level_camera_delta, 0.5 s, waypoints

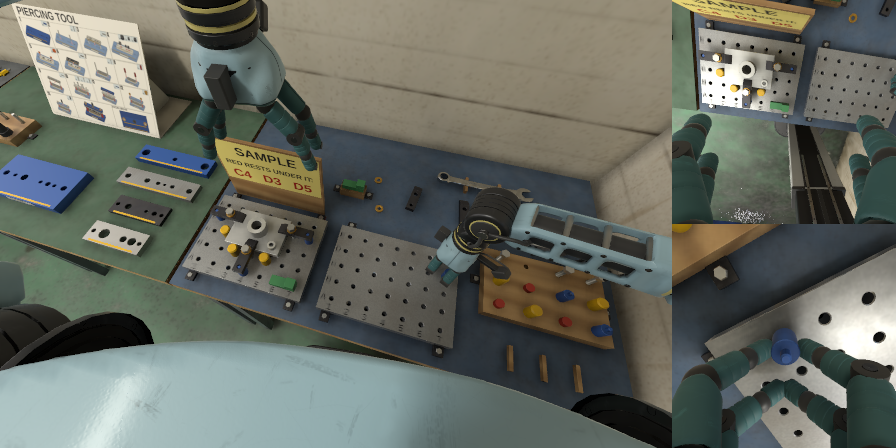R 240 587 213, -2 100 -3, -67 -3 -74, 15, tips 19 -15 130, 19 17 131, -19 5 127, -19 -5 127. L -95 258 261, 0 100 0, 99 0 -15, 112, tips 19 66 131, 19 -66 131, -19 -66 131, -19 66 131. Base. Camera 634, 0 87 49, 100 0 0

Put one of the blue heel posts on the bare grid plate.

R500502500500500500504t500497500i500503500m500503500r500497500 L500500500 B500500500
